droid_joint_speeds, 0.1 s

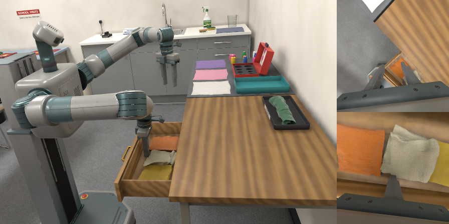R joints 97 9 -116 115 -90 64 -77, 437 23 720, -7 0 -100, 0 -100 0, 0. L joints 116 51 -98 109 109 -97 -67, 546 288 1003, 0 1 -100, 82 -57 0, 60. Torso joints 575. Base. Camera 783 -1131 1497, -16 89 -42, 99 14 -9

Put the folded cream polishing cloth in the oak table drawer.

[-0.03, 0.00, -0.01, -0.02, -0.02, -0.01, -0.01, 1.00, 0.00, 0.00, 0.00, -0.01, 0.00, 0.00, -0.01, 0.53, 0.000, 0.000, 0.000, 0.00]
